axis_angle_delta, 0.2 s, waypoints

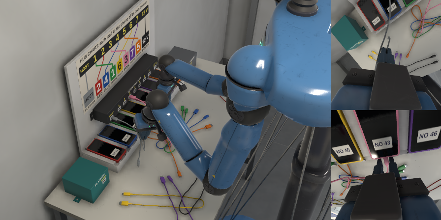R 554 -287 834, 0 0 -100, 1 -100 0, 20. L 466 91 1003, 32 -10 -94, -68 -72 -15, 3. Base. Camera -88 1055 2106, 32 -68 -66, -90 -44 1

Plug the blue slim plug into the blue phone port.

right position: -1.6 -0.2 1.5; rotation: -0.56 -0.07 -0.82 0.5; gripper: 2.3
left position: 0.0 2.2 1.0; rotation: 0.85 -0.17 -0.50 0.2; gripper: 0.5
base: 0.0 0.0 -0.1
